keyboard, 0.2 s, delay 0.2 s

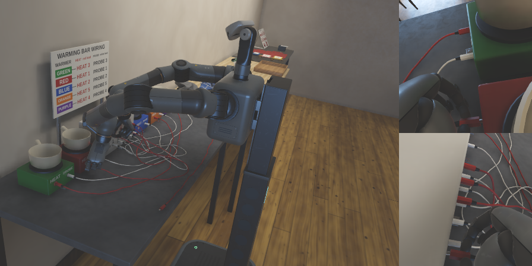R -302 735 1451, -44 88 -18, 56 42 72, 0, tips 17 33 108, 25 54 109, 6 45 63, -14 43 56. L -366 799 1279, -22 90 38, -1 -39 92, 0, tips 16 -34 107, 25 -55 109, 6 -45 63, -14 -43 57. Base. Camera 827, 5 41 91, 99 -13 0

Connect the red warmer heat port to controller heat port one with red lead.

R> x1 thumb 0 5 -4 index 0 -4 -4 L> thumb 0 -4 -3 index -1 3 -4
